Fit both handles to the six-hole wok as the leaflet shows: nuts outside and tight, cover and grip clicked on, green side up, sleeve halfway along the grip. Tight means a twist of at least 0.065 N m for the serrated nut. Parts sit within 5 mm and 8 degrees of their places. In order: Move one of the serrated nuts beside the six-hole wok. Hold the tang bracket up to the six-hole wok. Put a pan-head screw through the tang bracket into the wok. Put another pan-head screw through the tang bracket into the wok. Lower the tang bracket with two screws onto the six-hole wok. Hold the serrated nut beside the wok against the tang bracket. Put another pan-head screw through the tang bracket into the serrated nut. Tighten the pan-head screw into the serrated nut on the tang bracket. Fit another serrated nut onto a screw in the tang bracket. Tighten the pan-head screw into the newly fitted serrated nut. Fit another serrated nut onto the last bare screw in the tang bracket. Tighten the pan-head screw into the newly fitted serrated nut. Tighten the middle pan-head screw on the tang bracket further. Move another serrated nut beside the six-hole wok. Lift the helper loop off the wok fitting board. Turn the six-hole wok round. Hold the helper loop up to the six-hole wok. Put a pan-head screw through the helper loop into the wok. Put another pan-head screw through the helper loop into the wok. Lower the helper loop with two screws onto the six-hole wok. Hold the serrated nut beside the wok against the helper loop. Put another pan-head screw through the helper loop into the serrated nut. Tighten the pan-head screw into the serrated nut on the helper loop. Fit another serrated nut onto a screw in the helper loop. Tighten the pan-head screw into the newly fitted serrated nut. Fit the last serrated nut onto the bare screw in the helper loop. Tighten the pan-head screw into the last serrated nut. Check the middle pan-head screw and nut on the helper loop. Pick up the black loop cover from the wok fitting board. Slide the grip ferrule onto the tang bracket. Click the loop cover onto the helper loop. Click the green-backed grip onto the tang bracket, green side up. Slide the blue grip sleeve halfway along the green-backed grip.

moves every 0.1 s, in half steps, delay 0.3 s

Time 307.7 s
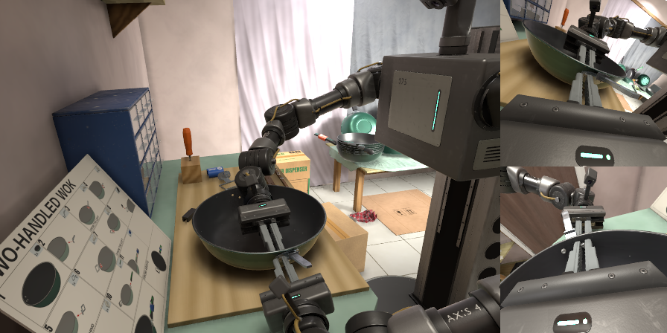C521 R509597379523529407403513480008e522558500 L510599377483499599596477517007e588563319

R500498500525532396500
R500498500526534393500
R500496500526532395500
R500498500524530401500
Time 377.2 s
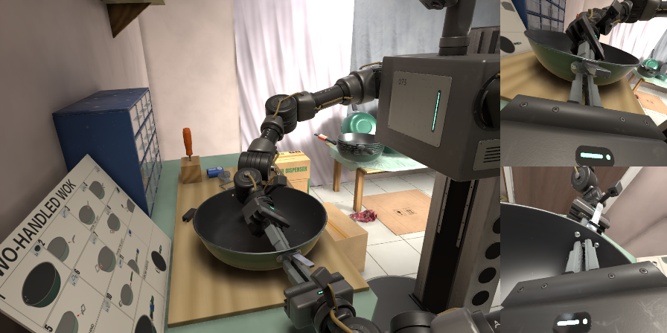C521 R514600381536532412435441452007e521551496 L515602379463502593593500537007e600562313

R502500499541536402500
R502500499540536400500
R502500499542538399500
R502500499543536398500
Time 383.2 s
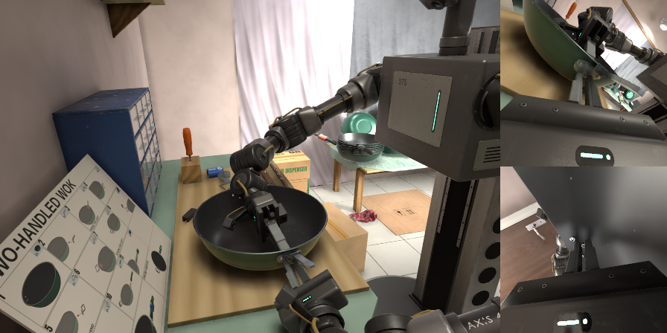C521 R514600381536532412504593536008e526565494 L516602380480498598586452517007e594565316

L498500501488490526500
L496500502488490527500
L497500499488490527500
L498500501488490527500
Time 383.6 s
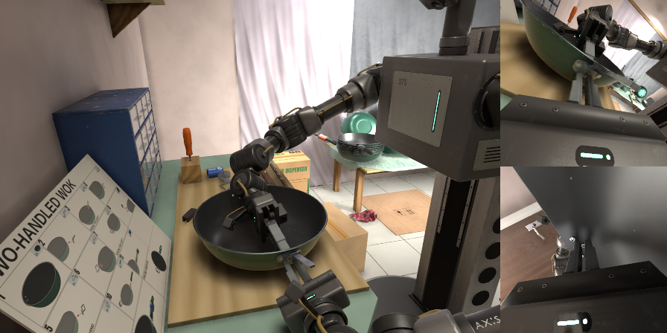C521 R514600381536532412504593536008e526565494 L516602380475500597591466524007e596564315

L498500501492492521500
L498500501496496511500
hold
hold
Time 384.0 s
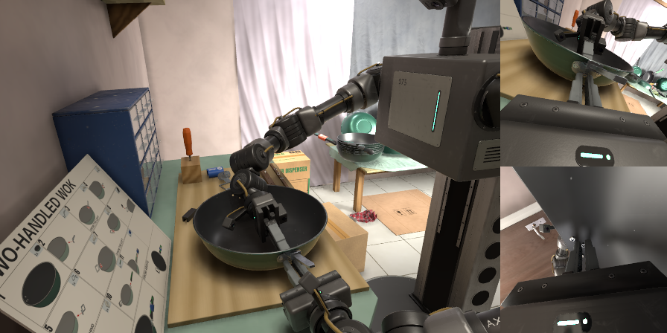C521 R514600381536532412504593536008e526565494 L515602379469502595593482531007e599562313

L498498501494496511500
L498500501489492525500
L498498501486488531500
L498498501486488533500
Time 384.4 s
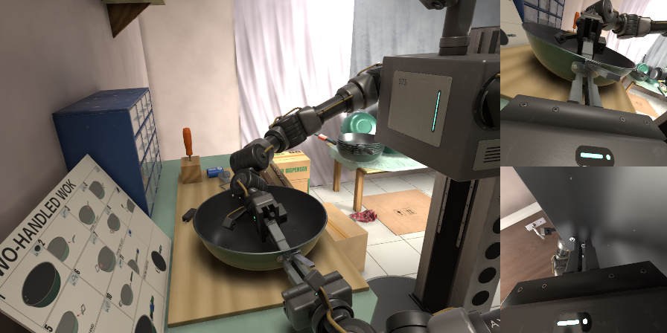C521 R514600381536532412504593536008e526565494 L515602379466502594594490534007e599562313

L498498501486488533500
L497498499486490533500
L498498501486490531500e503494497
L498498501487490530500
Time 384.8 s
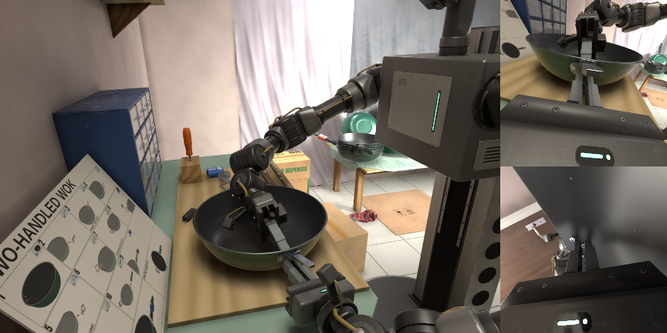C521 R514600381536532412504593536008e526565494 L515602379460503592591507540007e602561312

L498498501488488532500
L498498501487490530500
L498498501491494519500
L501500502497498508500
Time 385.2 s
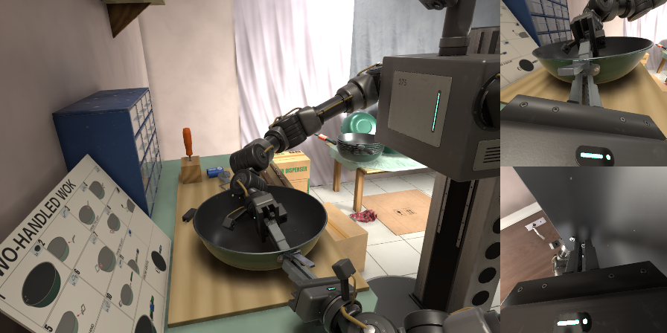C521 R514600381536532412504593536008e526566494 L514602379452501588583533545007e603561311

L501500502
hold
hold
L501500502500500500510
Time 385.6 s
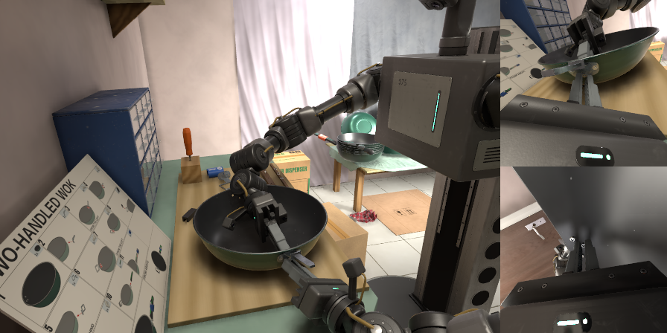C521 R514600381536532412504593536008e526566494 L514602379447499585575547547007e604562311

L501500502500500500505
hold
hold
hold
hold
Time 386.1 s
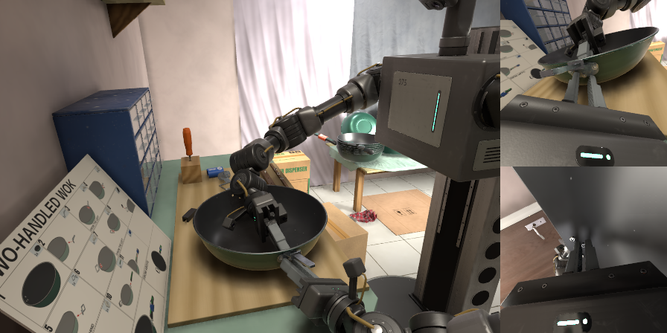C521 R514600381536532412504593536008e526566494 L514602379447498585575547547017e604562311

L500500500502502495500
L500500500507506481500
L501500502512510473500
L503498501514512467500
L503500501514512467500
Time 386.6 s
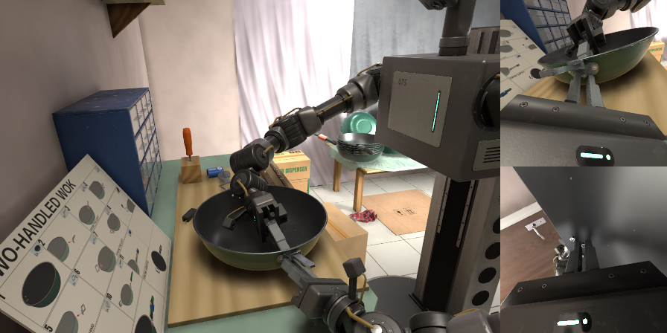C521 R514600381536532412504593536008e526566494 L514602379448499585575546547012e604562311

L503500501514512467500
L501500502514512467500
L501500502514512467500
L501500502514512469500
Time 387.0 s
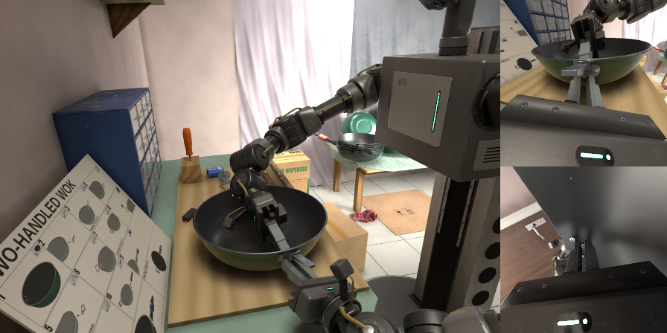C521 R514600381536532412504593536008e526566494 L514602379454502589586525544012e602561311

L503500501514512469500
L503500501514512467500
L503498501512512468500
L503498501513512470500
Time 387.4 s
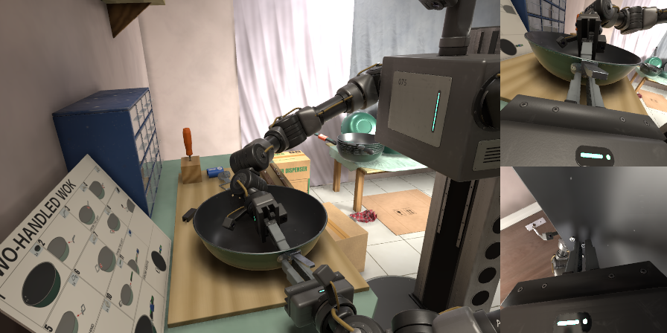C521 R514600381536532412504593536008e526566494 L515602379463503593593500537012e600561312

L503500501514512469500
L503500501514512467500
L501500502514512467500
L501498502511508475500
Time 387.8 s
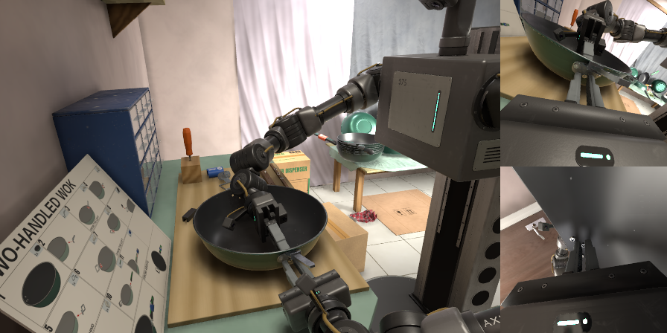C521 R514600381536532412504593536008e526566494 L515602380471501596593476528012e597563314

L500500500505504487500
hold
hold
hold
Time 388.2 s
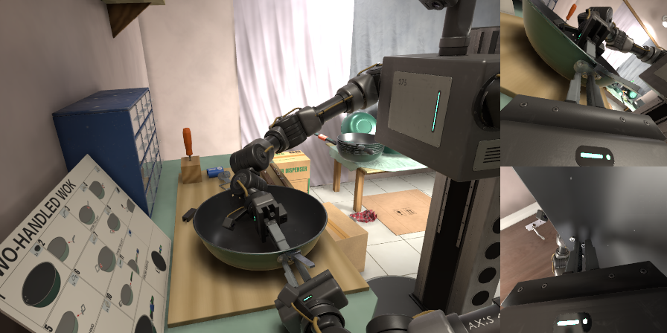C521 R514600381536532412504593536008e526566494 L516602380479498598587454518012e594565316

hold
L500500500500500500488
hold
hold
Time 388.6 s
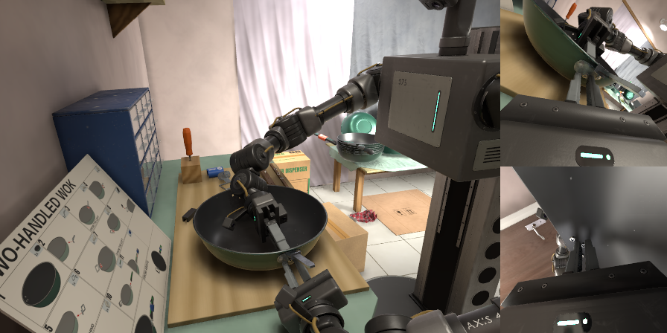C521 R514600381536532412504593536008e526566494 L516602380479498598586453517012e594565316

hold
hold
L498500501496498506500
L498500501492494517500
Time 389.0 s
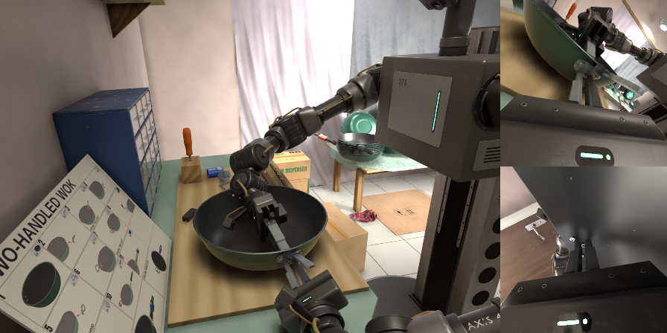C521 R514600381536532412504593536008e526565494 L516602379479498598586453517007e594565316

L498500501489490525500
L496500502488490527500
L498500501488490527500
L498500501488490527500
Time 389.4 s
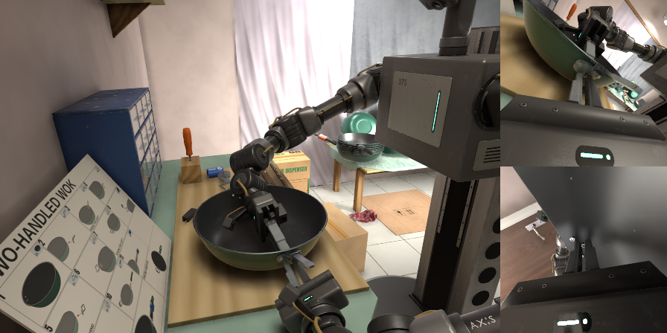C521 R514600381536532412504593536008e526565494 L516602379478499598588457520007e595564316

L498500501488490527500
L498500501490490527500
L498500501491494519500
hold
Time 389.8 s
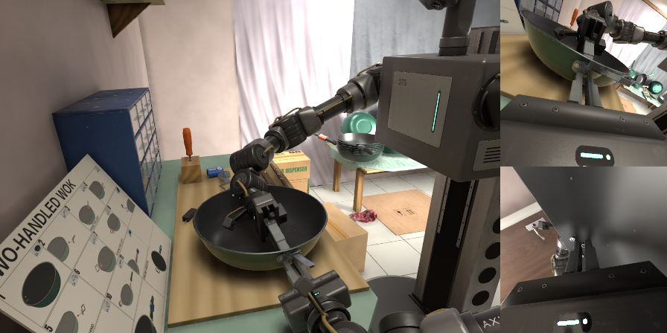C521 R514600381536532412504593536008e526566494 L515602379470502595593478530007e597563314

hold
R500500500500500500510 L499500503501498502510
R500500500500500500505 L499500503501498502507
hold
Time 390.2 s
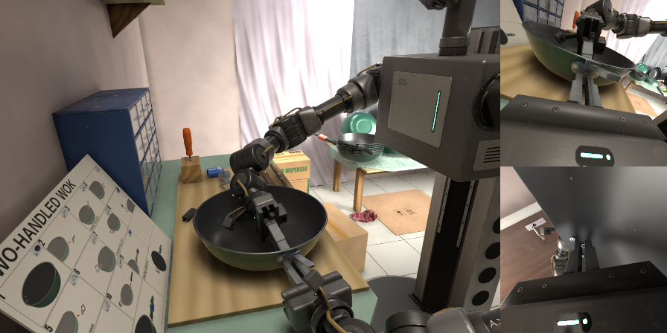C521 R514600381536532412504593536008e526565494 L515602379467503594594490533007e599562313

hold
hold
hold
R494496511 L506500484497498503500
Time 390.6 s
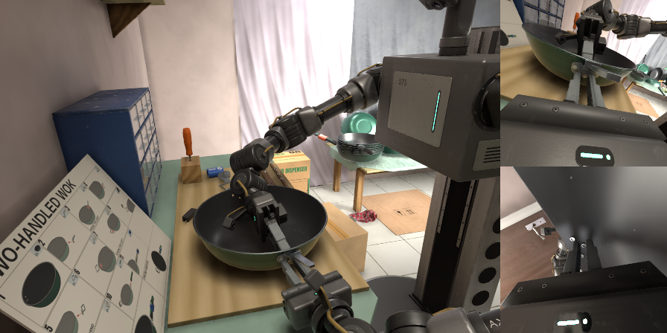C521 R514600381536532412504593536013e526565494 L515602380466502594593490534014e599562313

R490492522498498505500 L514502467495496509500
R491492519485488534500 L527502450493496514500
R499496507470476564500 L538502440495496513500
R500500500465470582500 L552500432
R500500500464470585500 L565498435499500503500
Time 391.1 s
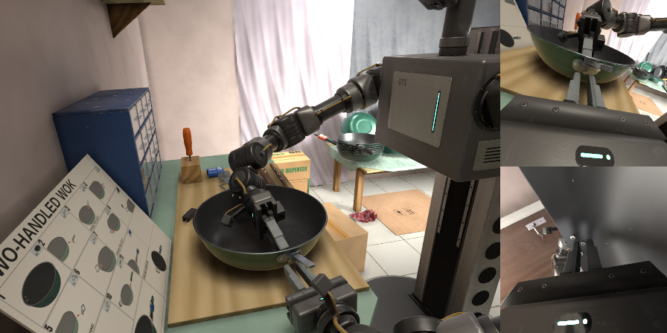C521 R513599384536532412501594535013e525565496 L517602375464502593593495536014e601561312

R501498502463470586500 L582494453
R501500502463468587500 L589486474499500498506
R501498502463468587500 L572470498500500485500
R500498500464468585500 L542454516501500469500
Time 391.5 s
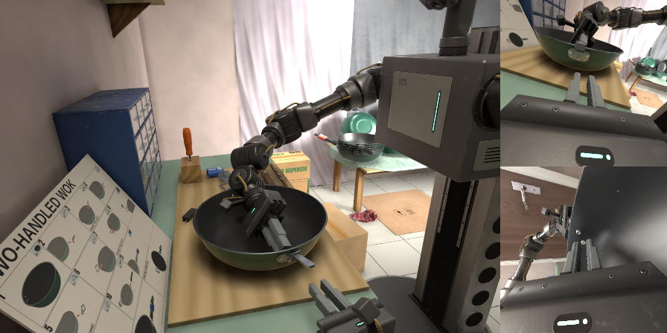C521 R513599384536532412444583507013e523562499 L528602362462503593593500538014e611559308

R500500500463468586500 L526448523499500461500
R497494503464472580500 L523450525499498459500
R494460516478482552500 L521454526499498461500
R489422529 L520460528499496461500
